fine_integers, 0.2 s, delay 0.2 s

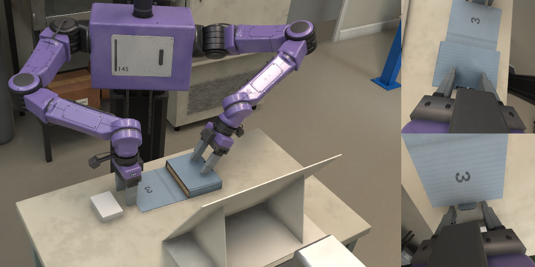R 534 -49 13, 3 1 -100, 91 42 3, 60. L 442 174 50, 19 -46 -87, -93 -38 0, 56. Camera 1600 -54 1010, -80 15 -58, 11 99 10
53401,-4855,1316,16773,26356,344,6031,44184,17397,5041,23147,-15613,6141,5594

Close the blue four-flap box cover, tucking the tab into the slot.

53125,-4312,1771,17994,25863,657,6035,44228,17400,4496,23135,-15590,6175,5600
